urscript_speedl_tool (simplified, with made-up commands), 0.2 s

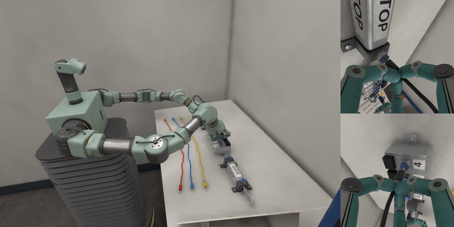R 218 610 775, 38 86 33, -84 18 51, 1, tips 0 -11 133, 4 2 130, -6 8 134. L 193 628 1014, 75 57 -34, 59 -34 73, 2, tips 0 11 133, 4 -2 128, -10 -6 133. Base. Camera 718, -5 49 87, 100 9 0

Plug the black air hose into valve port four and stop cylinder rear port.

right: speedl(in_tool([0.002, -0.002, 0.012, 0.00, 0.00, 0.00]), a=5)
right: rq_move(255)
right: set_thumb([0.000, 0.000, 0.000])
right: set_index([0.000, 0.000, 0.000])
right: set_middle([0.000, 0.000, 0.000])
left: speedl(in_tool([0.000, 0.000, 0.000, 0.00, 0.00, 0.00]), a=5)
left: rq_move(255)
left: set_thumb([0.000, 0.000, 0.000])
left: set_index([0.000, 0.000, 0.000])
left: set_middle([0.000, 0.000, 0.000])
set_base([0.000, 0.000, 0.00])
